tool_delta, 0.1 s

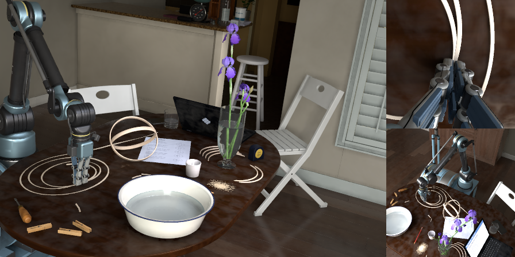R -346 796 1536, 0 100 0, 74 0 -67, 2. Camera 1565, 3 34 94, 100 -9 0

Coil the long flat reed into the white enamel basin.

R521498490500501484498
